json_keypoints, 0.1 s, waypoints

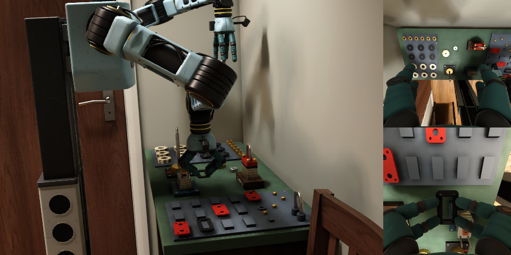R 301 -70 869, 0 0 -100, -100 -1 0, 24, tips 19 -20 109, 19 20 109, -19 20 109, -19 -20 109. L 442 215 1193, 0 0 -100, 0 -100 0, 112, tips 19 66 131, 19 -66 131, -19 -66 131, -19 66 131. Base. Camera 99 -1387 1305, 13 97 -21, 99 -14 -5
{"right": {"points": [301.1, -69.8, 989.1, 323.1, -69.6, 869.1, 279.4, -69.9, 869.0], "thumb": [18.6, -19.6, 108.8], "index": [18.6, 20.4, 108.9], "middle": [-18.6, 20.2, 109.0], "ring": [-18.6, -19.8, 109.0]}, "left": {"points": [441.8, 215.5, 1312.8, 441.6, 149.6, 1192.8, 441.5, 281.3, 1192.8], "thumb": [18.6, 66.1, 131.0], "index": [18.6, -66.1, 131.1], "middle": [-18.6, -66.1, 131.0], "ring": [-18.6, 66.1, 131.0]}, "base": [0.0, 0.0, 0.000]}

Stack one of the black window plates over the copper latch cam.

{"right": {"points": [270.5, -13.4, 1008.1, 285.3, -12.7, 888.2, 256.5, -13.2, 888.1], "thumb": [18.6, -13.7, 105.8], "index": [18.6, 11.8, 104.3], "middle": [-18.6, 11.6, 104.4], "ring": [-18.6, -11.4, 104.5]}, "left": {"points": [441.6, 215.1, 1312.9, 441.5, 149.2, 1192.9, 441.4, 280.9, 1192.9]}, "base": [-0.3, -0.2, 0.000]}
